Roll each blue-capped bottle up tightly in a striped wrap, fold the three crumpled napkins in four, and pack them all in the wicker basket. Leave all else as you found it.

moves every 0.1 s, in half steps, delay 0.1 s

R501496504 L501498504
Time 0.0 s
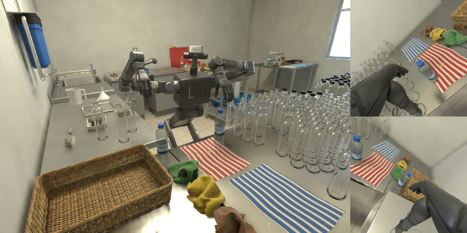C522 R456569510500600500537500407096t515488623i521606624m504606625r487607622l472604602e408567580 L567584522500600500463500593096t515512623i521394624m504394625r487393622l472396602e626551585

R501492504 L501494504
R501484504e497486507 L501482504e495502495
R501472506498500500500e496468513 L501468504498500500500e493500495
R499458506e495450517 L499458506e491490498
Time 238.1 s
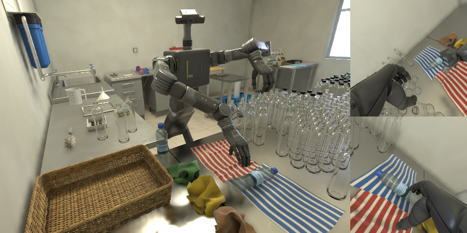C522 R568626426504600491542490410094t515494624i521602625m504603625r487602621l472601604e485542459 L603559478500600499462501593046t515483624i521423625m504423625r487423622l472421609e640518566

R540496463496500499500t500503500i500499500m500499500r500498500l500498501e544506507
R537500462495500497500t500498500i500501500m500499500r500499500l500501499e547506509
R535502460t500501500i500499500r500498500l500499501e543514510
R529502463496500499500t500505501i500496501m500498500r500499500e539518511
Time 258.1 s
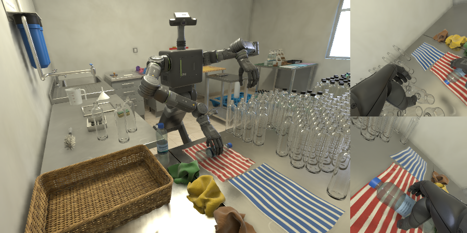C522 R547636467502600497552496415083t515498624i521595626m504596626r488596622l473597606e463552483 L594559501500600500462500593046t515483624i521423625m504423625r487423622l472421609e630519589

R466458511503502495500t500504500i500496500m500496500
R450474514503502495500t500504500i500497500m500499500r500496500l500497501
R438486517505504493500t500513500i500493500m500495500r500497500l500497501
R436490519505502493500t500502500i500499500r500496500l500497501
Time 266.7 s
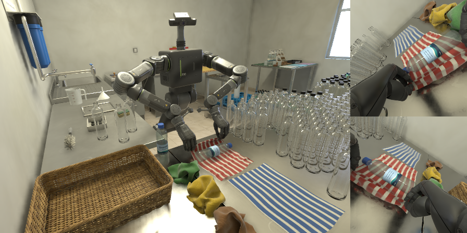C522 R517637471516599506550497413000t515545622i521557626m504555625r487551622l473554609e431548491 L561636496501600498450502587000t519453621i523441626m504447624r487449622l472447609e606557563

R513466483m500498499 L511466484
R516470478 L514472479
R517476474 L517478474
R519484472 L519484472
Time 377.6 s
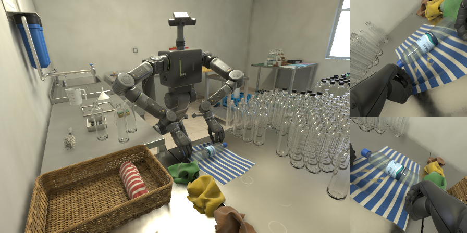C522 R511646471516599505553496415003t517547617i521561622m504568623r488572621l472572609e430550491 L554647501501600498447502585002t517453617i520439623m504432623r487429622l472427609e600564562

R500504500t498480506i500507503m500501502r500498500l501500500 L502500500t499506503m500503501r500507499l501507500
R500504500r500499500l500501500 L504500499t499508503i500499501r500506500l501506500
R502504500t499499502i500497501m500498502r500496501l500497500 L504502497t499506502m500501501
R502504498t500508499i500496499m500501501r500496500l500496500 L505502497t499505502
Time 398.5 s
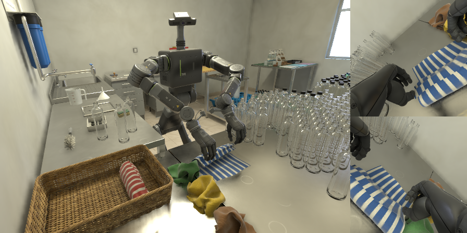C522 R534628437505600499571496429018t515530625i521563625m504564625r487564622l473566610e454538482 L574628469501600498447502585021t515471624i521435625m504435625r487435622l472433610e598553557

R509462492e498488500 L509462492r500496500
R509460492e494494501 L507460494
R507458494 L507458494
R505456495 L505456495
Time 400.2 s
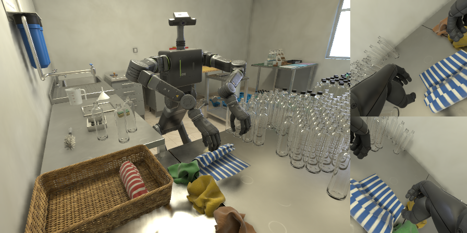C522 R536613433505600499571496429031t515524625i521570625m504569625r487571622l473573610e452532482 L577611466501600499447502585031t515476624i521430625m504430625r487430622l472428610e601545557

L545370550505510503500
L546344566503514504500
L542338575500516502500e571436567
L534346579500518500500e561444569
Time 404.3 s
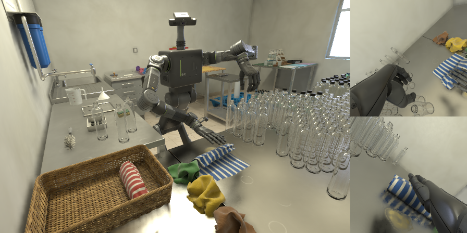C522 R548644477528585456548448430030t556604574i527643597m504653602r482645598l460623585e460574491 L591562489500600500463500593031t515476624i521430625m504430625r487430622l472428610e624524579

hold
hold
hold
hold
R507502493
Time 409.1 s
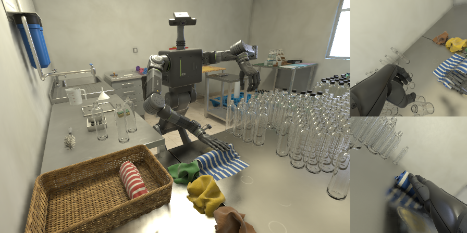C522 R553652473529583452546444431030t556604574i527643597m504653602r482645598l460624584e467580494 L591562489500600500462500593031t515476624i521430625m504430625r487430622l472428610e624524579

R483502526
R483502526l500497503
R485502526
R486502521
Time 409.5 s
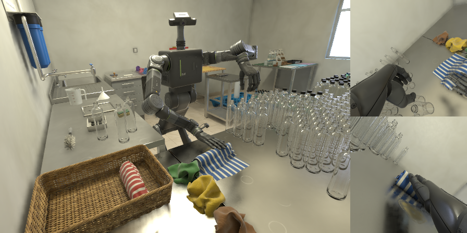C522 R550652478529583451546444432030t556604574i527645595m504653602r482645598l460622585e464581495 L591562489500600500462500593031t515476624i521430625m504430625r487430622l472428610e624524579

R489500516
Ri499497503l500501500
Rl500502499
Ri499497504l500501498
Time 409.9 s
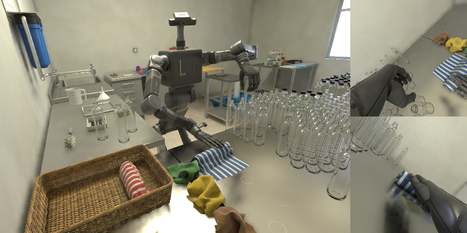C522 R548652481529583452546444432031t556604574i527645595m504653602r482646597l460621587e463582496 L591562489500600500462500593031t515476624i521430625m504430625r487430622l472428610e624524579

hold
Rr500498501l501500500
Rl500499501
Ri500496505l500502497
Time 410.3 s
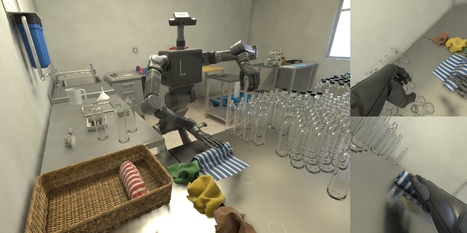C522 R548652481529583452546444432031t556604574i527645595m504653602r482645597l461621588e463582496 L591562489500600500462500593031t515476624i521430625m504430625r487430622l472428610e624524579

hold
Rr500499502l499503495
Ri500495505
Rl499502497
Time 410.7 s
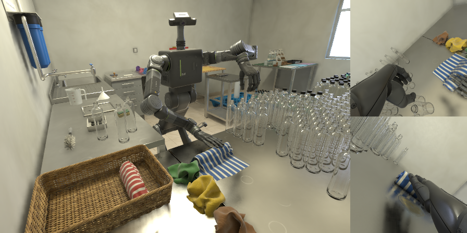C522 R548652481529582452546443432030t556604574i527645596m504653602r482645597l461621588e463582496 L591562489500600500463500593031t515476624i521430625m504430625r487430622l472428610e624524579

Ri500496504l500499501
Ri500496504l500502497
hold
hold
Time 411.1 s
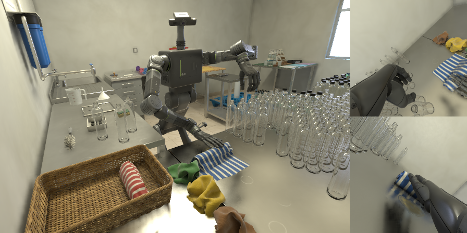C522 R548652481529582451546443432030t556604574i527644596m504653602r483645598l461620589e463582496 L591562489500600500462500593031t515476624i521430625m504430625r487430622l472428610e624524579

hold
Ri499496505
Ri499495505r499499501
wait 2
Ri500495506
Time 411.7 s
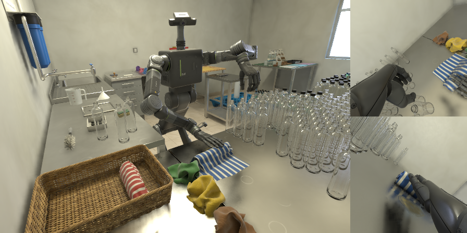C522 R548652481529582451546443432030t556604574i527644596m504653602r482644598l461621588e463582496 L591562489500600500462500593031t515476624i521430625m504430625r487430622l472428610e624524579

R498498500r500500501
R500490500
R503484495r501500500
R509482486r501501498e508484490
R516486478i499498502
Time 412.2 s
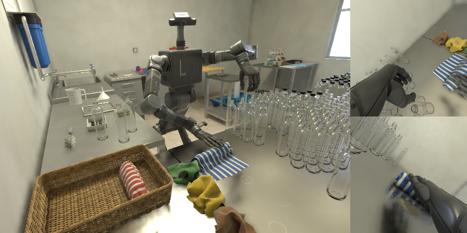C522 R548650480529583452546444431028t556604574i527640601m504653602r482644600l461621588e462581495 L591562489500600500462500593031t515476624i521430625m504430625r487430622l472428610e624524579

R519492474i500502498r500502497
R517498474i500504496
R514502479i500504496
R509506486
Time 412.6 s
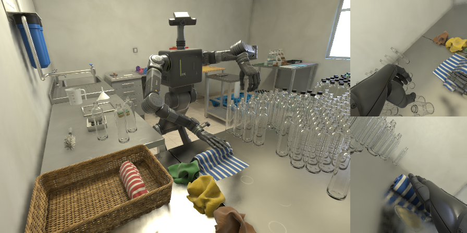C522 R552649475529583452546444431029t556604574i527642599m504653602r483642601l461621588e464579494 L591562489500600500463500593031t515476624i521430625m504430625r487430622l472428610e624524579

R505510493
R502512500
R500510502
R497508507l500499500
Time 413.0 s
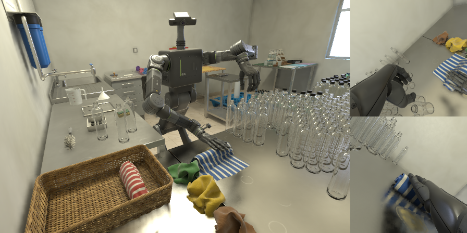C522 R553651473529583452546444431030t556604574i526644597m504653602r483642601l461622586e466580494 L591562489500600500463500593031t515476624i521430625m504430625r487430622l472428610e624524579

R493506514l500499500
R488506521r499503496l499499499e498502500
R483506526r499504495l499499499
R481506528r499504494l500499499
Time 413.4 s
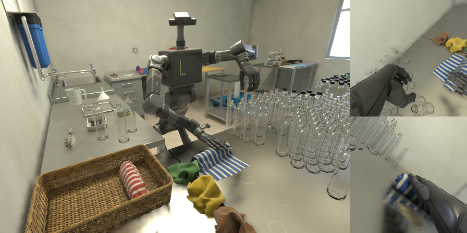C522 R551651476529582451546443432030t556604574i526644597m504653602r482643600l460623586e465580495 L591562489500600500462500593031t515476624i521430625m504430625r487430622l472428610e624524579

R480506531r500504494l500499498
R482504530r500503495l500500498
R482504530r500503495l499501496
R481502528r500503494l500500498
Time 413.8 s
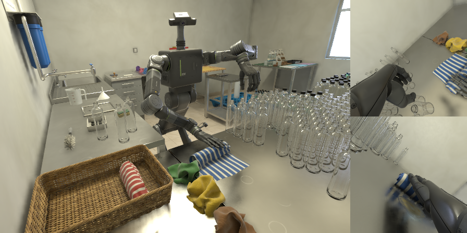C522 R548652481529582451546443432030t556604574i526644597m504653602r482646597l460623583e463581496 L591562489500600500462500593031t515476624i521430625m504430625r487430622l472428610e624524579

R480502531r500503494l500499501e492504502
R481502528r499503493l501499503
R484500524r499503493
R487500519i501498502r500499500l500499503
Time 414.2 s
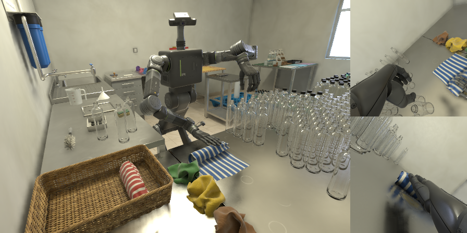C522 R545652486529583452546444431031t556604574i526645595m504653602r482649592l460623584e461582496 L591562489500600500463500593031t515476624i521430625m504430625r487430622l472428610e624524579

Rr500498503l500500501
Ri501497502r500498505
Rr500498504
Ri500497503r501497504
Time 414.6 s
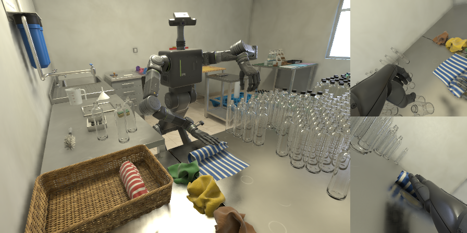C522 R544652488529583452546444431031t556604574i527645594m504653602r482648594l460623585e460583497 L591562489500600500462500593031t515476624i521430625m504430625r487430622l472428610e624524579

Ri500497503
Rr500499501
Ri500497504r500499501
Ri500497504
hold
Ri500496505r500499502
hold
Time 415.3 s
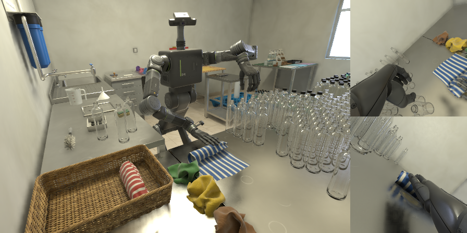C522 R544652488529583452546444431030t556604574i527645595m504653602r482645597l460623585e460583497 L591562489500600500463500593031t515476624i521430625m504430625r487430622l472428610e624524579

hold
Ri500496505r500498502
Ri499495506
Rr500498501
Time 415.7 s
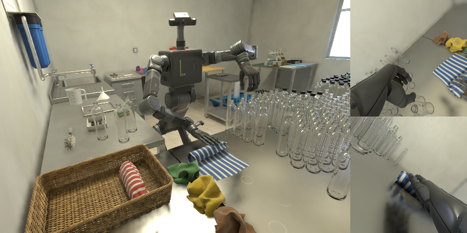C522 R544652488529582452546443432030t556604574i527644595m504653602r482646597l460623585e460583497 L591562489500600500462500593031t515476624i521430625m504430625r487430622l472428610e624524579

R501502496
R506502491
R509502486i500495506
R511502484
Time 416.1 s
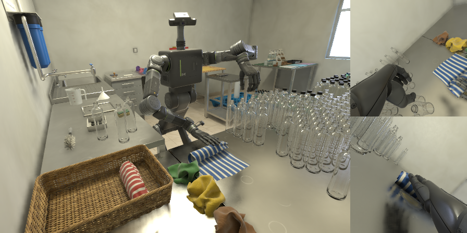C522 R544652487529582451546443432030t556604574i527644596m504653602r482644598l460623585e461583496 L591562489500600500462500593031t515476624i521430625m504430625r487430622l472428610e624524579

R511502482r500501500
R511502482
R513502483
R513502481e513492495
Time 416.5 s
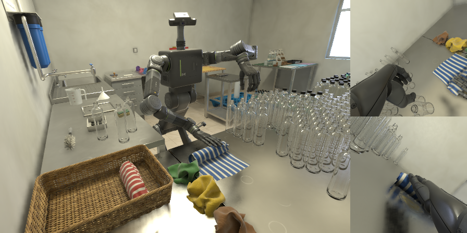C522 R547652483529582451546443432030t556604574i527643597m504653602r482645597l460624584e462582496 L591562489500600500462500593031t515476624i521430625m504430625r487430622l472428610e624524579

R513502481l500498502
R513502481i500496504
R513502483i500496504
R511502484i500497503
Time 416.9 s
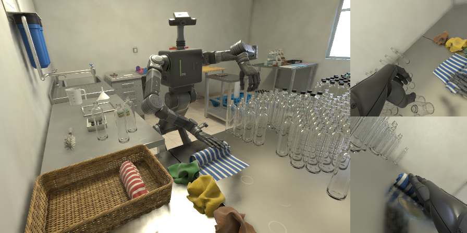C522 R549652479529582451546443432029t556604574i527642599m504653602r482645598l460623584e464581495 L591562489500600500463500593031t515476624i521430625m504430625r487430622l472428610e624524579

R511502482i500498501
R513502481i500499501l500498502
R511500484i500500499
R510500488i500500499
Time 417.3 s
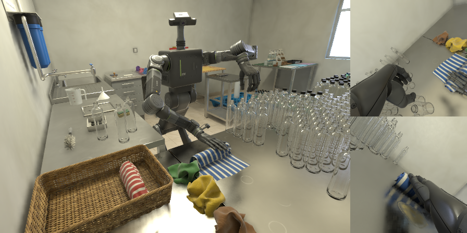C522 R552652475529583452546444431028t556604574i526640600m504653602r482645598l460623585e465580495 L591562489500600500462500593031t515476624i521430625m504430625r487430622l472428610e624524579

Ri500502498
Ri500503497
Ri500503498
hold
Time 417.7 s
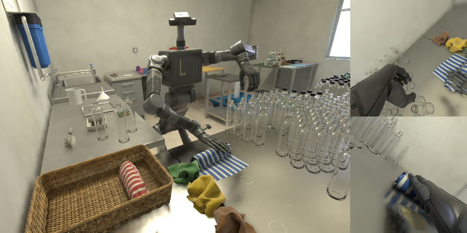C522 R553652473529583452546444431030t556604574i527643597m504653602r482645598l460622585e466580495 L591562489500600500462500593031t515476624i521430625m504430625r487430622l472428610e624524579

hold
R502498498i500500499
R504500491i500500499
R509500486i500499500l500500501e513494495
R513498483
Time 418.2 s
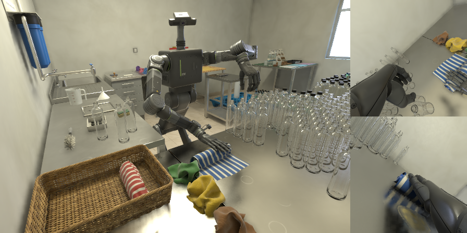C522 R553652473529583452546444431030t556604574i527644596m504653602r482645598l460622585e466580495 L591562489500600500462500593031t515476624i521430625m504430625r487430622l472428610e624524579

R513498481t499500501i500500501
R513500481l501499502
R513502481l501499501
R511502484
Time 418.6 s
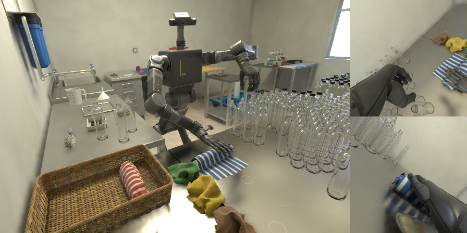C522 R556652469529583452546444432030t557604574i527644596m504653602r482645598l460623585e469579494 L591562489500600500462500593031t515476624i521430625m504430625r487430622l472428610e624524579

R506504491t498500501
R501506496l500498501
hold
Rl500499500
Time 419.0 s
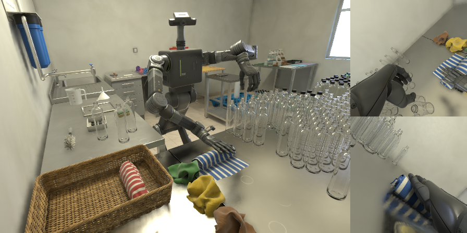C522 R558652466529582451547444432030t556604574i527644597m504653602r482645598l461622587e470579494 L591562489500600500462500593031t515476624i521430625m504430625r487430622l472428610e624524579

R496506503l500499500
Rl500502496
Rl500499498
Rl499502494
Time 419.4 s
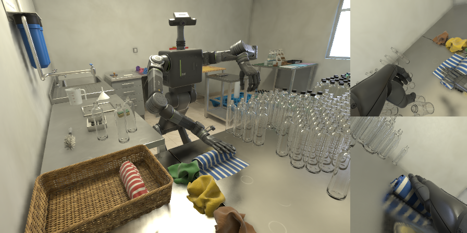C522 R558651466529583451547444432030t555604574i527644597m504653602r482645598l461621588e470579494 L591562489500600500462500593031t515476624i521430625m504430625r487430622l472428610e624524579

R496500501l499502494
R496488503l500501499
R495478507l500500502
R491474516
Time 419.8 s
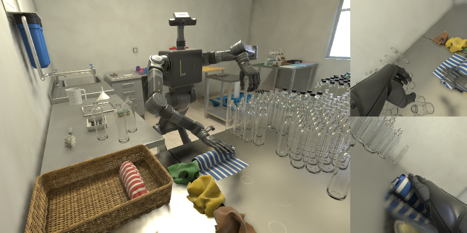C522 R558652466529583452547444431030t555604575i527644597m504653602r482645598l460623582e470579494 L591562489500600500463500593031t515476624i521430625m504430625r487430622l472428610e624524579

R484480524l500499503
R482486530t501500500l500500501e487494496
R480494533e489498498
R480498533e490502502
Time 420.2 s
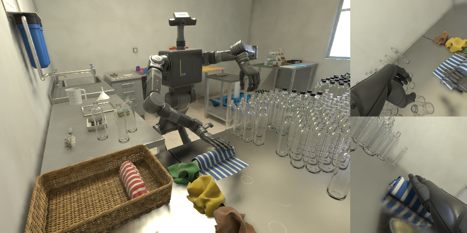C522 R555648470529583452546444431030t555604575i527644597m504653602r482645598l460623586e466577493 L591562489500600500463500593031t515476624i521430625m504430625r487430622l472428610e624524579

R482504530
R483504526t501500499
R488506521
Rt499500500
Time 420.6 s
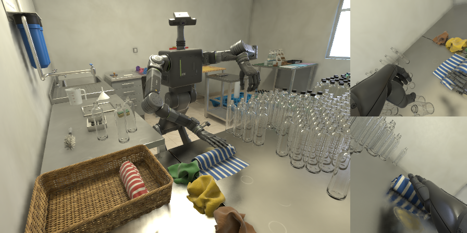C522 R551649476529583452546444431030t556604575i527644597m504653602r482645598l460623585e464578494 L591562489500600500462500593031t515476624i521430625m504430625r487430622l472428610e624524579

hold
hold
hold
R502506500
R502514498
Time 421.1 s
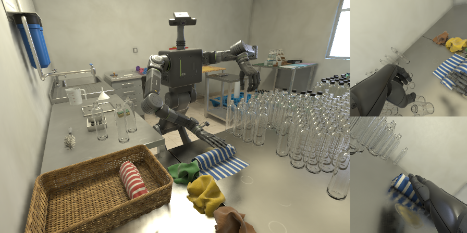C522 R551649477529583452546444431030t555604575i527644597m504653602r482645598l460623585e464579494 L591562489500600500462500593031t515476624i521430625m504430625r487430622l472428610e624524579

R502516498
R502510500
R505504495
R508502490i501500500
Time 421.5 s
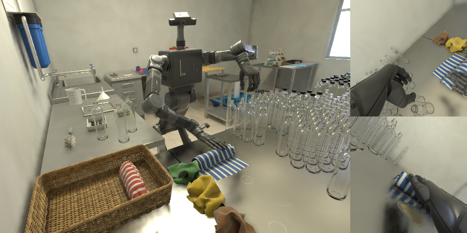C522 R551652476529583452546444431030t555604575i527644596m504653602r482645598l460623585e465580495 L591562489500600500462500593031t515476624i521430625m504430625r487430622l472428610e624524579

R513500483i500499500
R516500478i500498502e515494495
R516500476e517492494
R515500474l501498502
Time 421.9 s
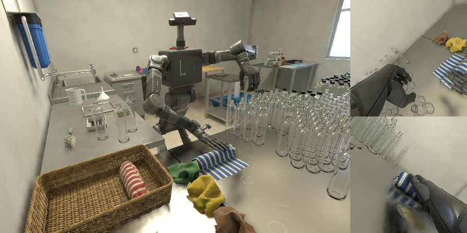C522 R553652473529583452546444431030t555604575i527644596m504653602r482645598l460624583e467580495 L591562489500600500462500593031t515476624i521430625m504430625r487430622l472428610e624524579

R516500476l501497503
R516500478
R516500478l501497504
R516500476
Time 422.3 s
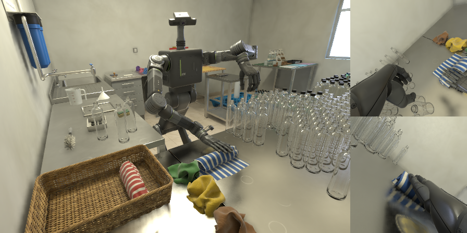C522 R556652468529583452546444431030t555604575i527643597m504653602r482645598l460624584e469579494 L591562489500600500463500593031t515476624i521430625m504430625r487430622l472428610e624524579

R516498476
R516498476l500497503
R516500478i500501499e520496498
R516500476
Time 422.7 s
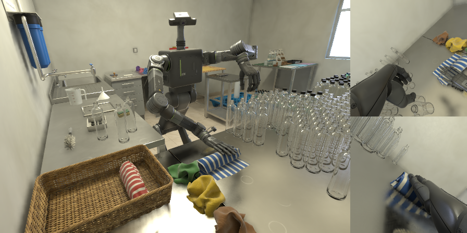C522 R560652463529583452546444431030t555604575i527643597m504653602r482645598l460622586e472579494 L591562489500600500462500593031t515476624i521430625m504430625r487430622l472428610e624524579

R514498479l500499501
R511498484
R507498493
Rl500501500
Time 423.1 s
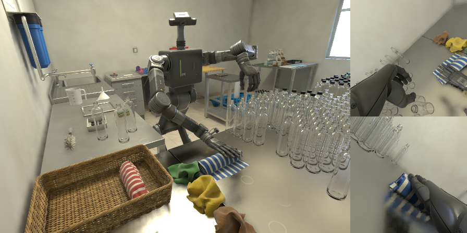C522 R563652458529583452546444431030t555604575i527644596m504653602r482645598l460621587e475578494 L591562489500600500462500593031t515476624i521430625m504430625r487430622l472428610e624524579

hold
hold
Rl501499501
hold
